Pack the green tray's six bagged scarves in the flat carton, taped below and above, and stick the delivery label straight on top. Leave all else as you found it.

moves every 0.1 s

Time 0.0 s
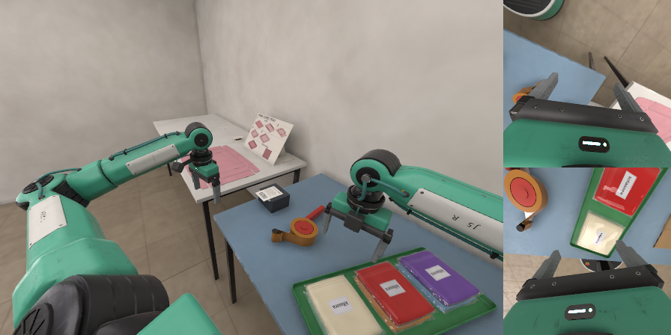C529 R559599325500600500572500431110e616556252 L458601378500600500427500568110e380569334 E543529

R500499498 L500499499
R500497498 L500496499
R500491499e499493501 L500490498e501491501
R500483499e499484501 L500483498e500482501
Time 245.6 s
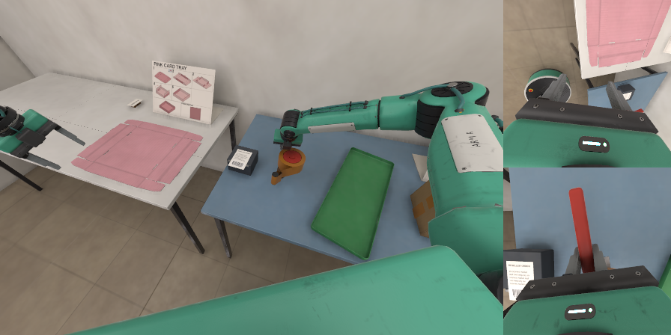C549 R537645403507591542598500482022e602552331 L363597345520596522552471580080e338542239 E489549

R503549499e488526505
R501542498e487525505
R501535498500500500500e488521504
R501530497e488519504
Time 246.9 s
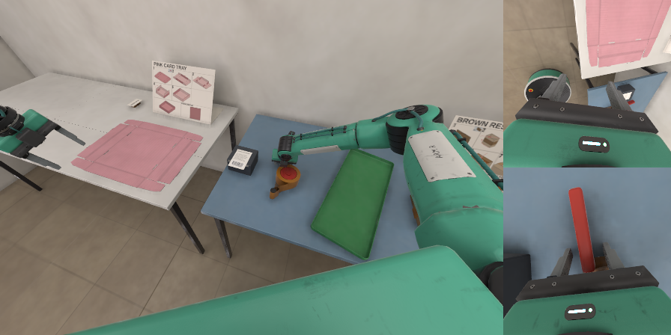C549 R538668403508590542598500482060e595566334 L363597345520596522552471580080e338542240 E489549

R501451498500499501466e513472497
R497442490499496502500e518466494
R493444480498492504500e523470490 Le501500504
R487455465497486507500e528477485
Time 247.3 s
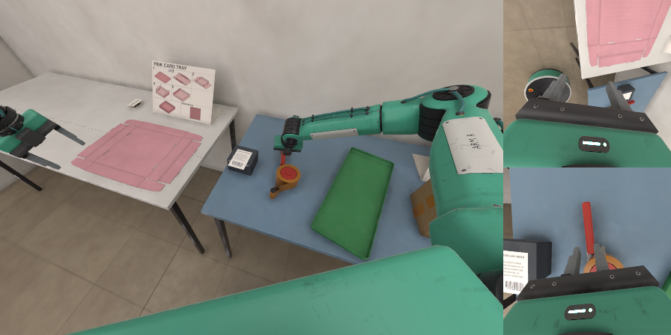C549 R535644397500591541599504491026e604553331 L363597345520595522552471580080e338542240 E489549

R481465452497480510500
R478472445497476513500
R475474445498473515500
R468479452502470517500e524501482
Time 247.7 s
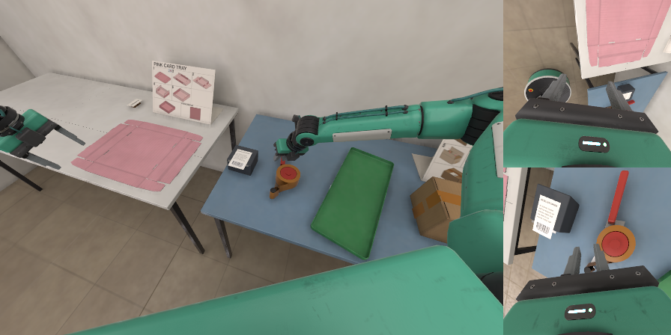C549 R524632375469589534594523527026e619549321 L363597345520595522552471580080e338542240 E489549

R461487459506468518500e514506489
R455492465509467519500e506510496
R452495469511469520500e499514502
R453495473515472522500
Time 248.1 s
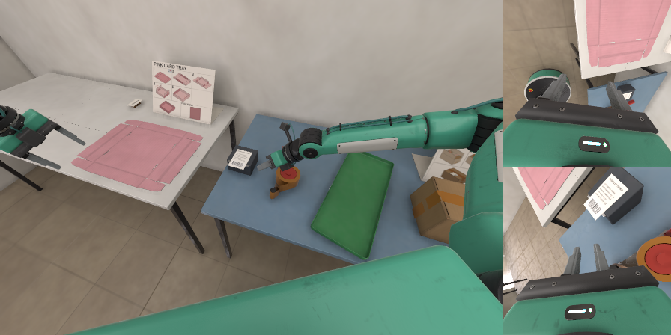C549 R505629361433571522562537569026e622553318 L363597345520596522552471580080e338542240 E489549

R455494474519476522500e495527504
R461494477522482519500e497544499
R467495480523488517500e499556493
R472496482522492515500e500561487
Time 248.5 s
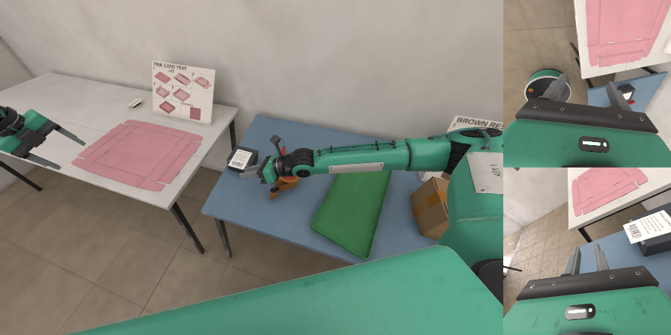C549 R489627352413544522534523591026e622570317 L363597345520596522552471580080e338542240 E489549

R477496485520495511500e497562483
R481497489519498508500e496559480
R483498490519500506500e493554480
R483498491520501505500e489553479
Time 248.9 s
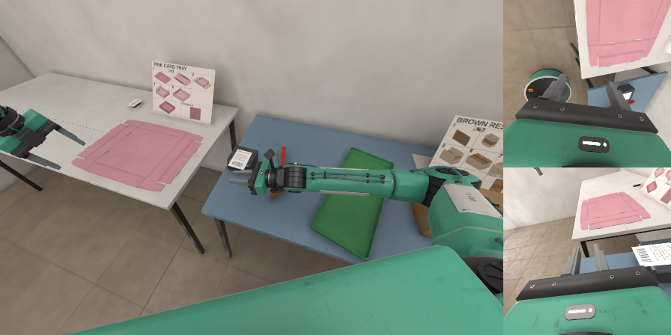C549 R480626348408528529530498596026e620594310 L363597345520596522552471580080e338542240 E489549

R482499494525503503500e483560472
R482501497531506500500e477566465
R486506505533510496500e472563461
R491511513533514492500e469556462
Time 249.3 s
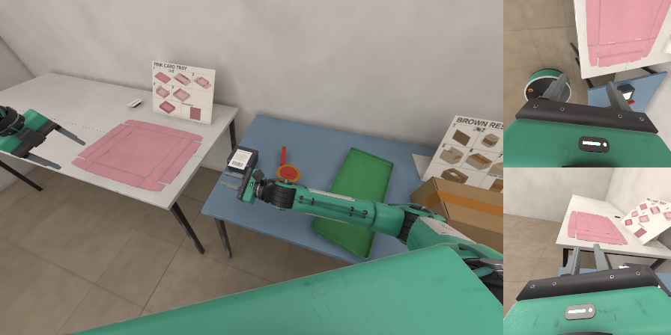C549 R473628349413514547537456582026e611620297 L363597345520595522552471580080e338542240 E489549

R495513517533516487500e467548465
R497513517531517484500e466541469
R497513517530518482500e465533474
R498512516528519480500e464527479
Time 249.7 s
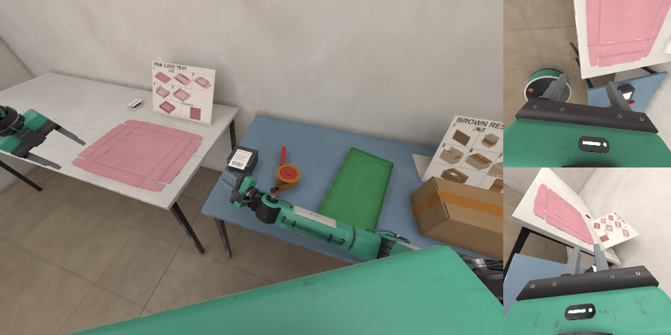C549 R471634357431507572536417543026e598637284 L363597345520595522552471580080e338542240 E489549

R499512516522522478500e461523485
R500513516516525478500
R501513515508529480500
R502513513500533482500
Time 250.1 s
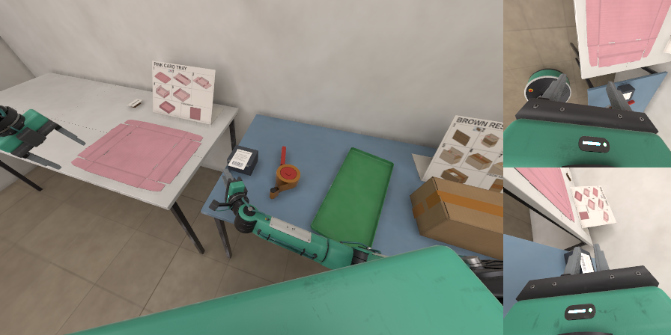C549 R472640364466508594518403515026e580646278 L363597345520596522552471580080e338542240 E489549

R504512511494535485500
R505512509491536488500
R505512508489536489500
R504510505489535490500e426491503
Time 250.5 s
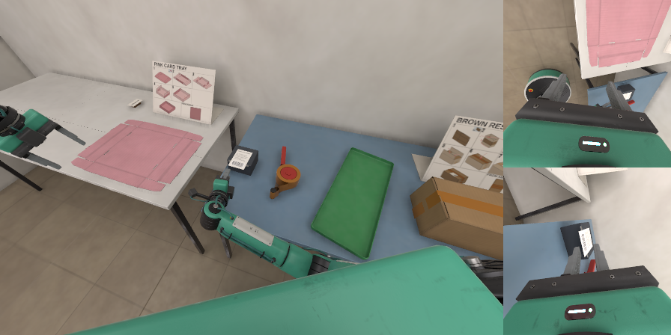C549 R474646368520523595509403521026e549650274 L363597345520595522552471580080e338542241 E489549

R502505502493523494500
R500501500497509498500
R502499499
hold
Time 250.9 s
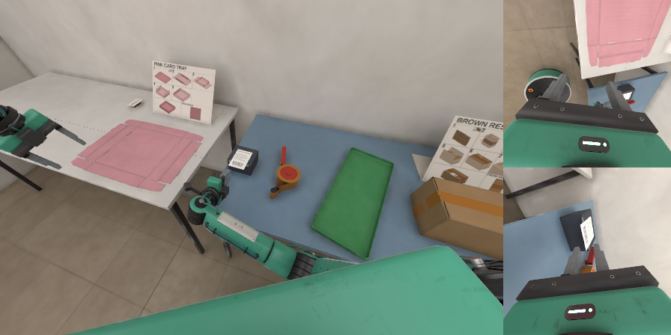C549 R475647368534526590509403524026e537647275 L363597345520596522552471580080e338542241 E489549

hold
hold
R499499500
L501498498
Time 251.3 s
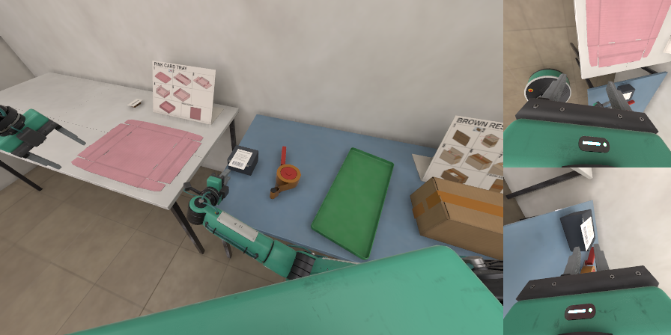C549 R474647368534526590509403524026e537647275 L363597345520595522552471580080e339542241 E489549

hold
hold
hold
R506505511 L501499499
R512510523
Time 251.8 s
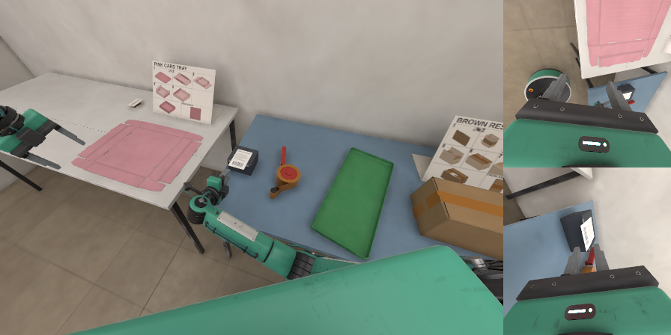C549 R475647370534526590509403524026e537647276 L363597345520595522552471580080e339542240 E489549

R514510528
R512509525
R510506520
R507503515
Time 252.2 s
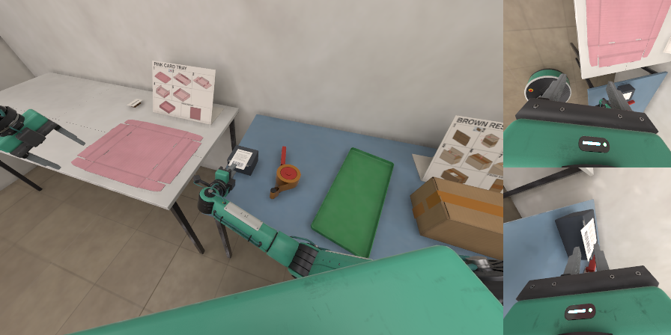C549 R480652381534526590509403524026e540646281 L363597345520596522552471580080e338542240 E489549

R506502513
R506502513
R504501508
R502499502500500500474
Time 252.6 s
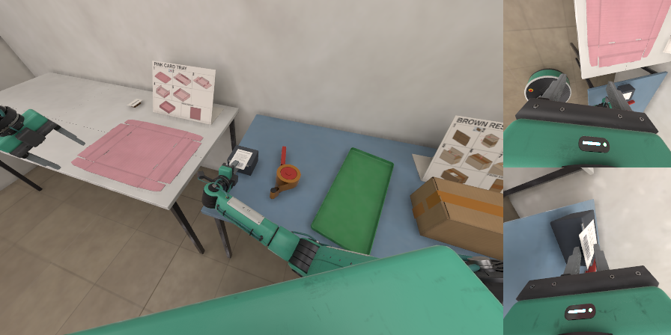C549 R482653386534526590509403524026e540645283 L363597345520595522552471580080e338542240 E489549

hold
hold
hold
hold
